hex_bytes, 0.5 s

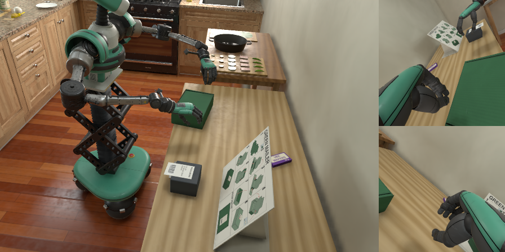R 57 781 1164, 42 90 11, 89 -43 14, 33, tips 15 23 124, 21 71 125, 4 71 125, -13 72 122, -27 74 109. L 134 764 1538, 7 94 -35, -31 35 88, 0, tips 15 -38 125, 21 -51 126, 4 -53 126, -13 -51 121, -28 -62 110. Base. Camera 935, 3 57 82, 100 -5 0

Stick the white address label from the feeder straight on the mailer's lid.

4985E46D26BE727901A6A8008008008008008008008008008008008008008008008568317D47ED7B98ECFFF8256D877B7EA8917B080085A7DB8008008007FD8557F4800800800
